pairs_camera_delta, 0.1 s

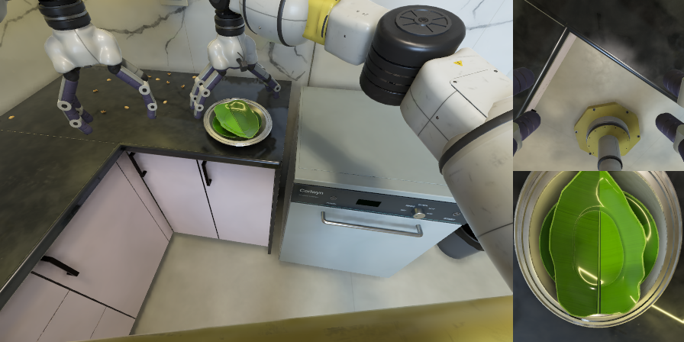R -75 -245 843, 0 66 75, -92 30 -26, 202, tips 29 -147 211, 29 147 215, -29 148 215, -29 -148 215. L -411 -170 691, 0 66 75, 92 -30 27, 151, tips 29 88 235, 29 -88 235, -29 -88 234, -29 88 235. Camera 1428, 0 -66 -75

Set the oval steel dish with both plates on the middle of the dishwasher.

R: position x=-1 y=+14 z=+18 rotation rx=+0.0 ry=+0.5 rz=+0.5 thumb thumb_x=+0 thumb_y=+0 thumb_z=+0 index index_x=+0 index_y=+1 index_z=-1 middle middle_x=+0 middle_y=+0 middle_z=+0 ring ring_x=+0 ring_y=-1 ring_z=-1 | L: position x=+0 y=+0 z=+0 grip=-1 thumb thumb_x=+0 thumb_y=+1 thumb_z=+0 index index_x=+0 index_y=+0 index_z=+0 middle middle_x=+0 middle_y=-1 middle_z=+0 ring ring_x=+0 ring_y=+0 ring_z=+0
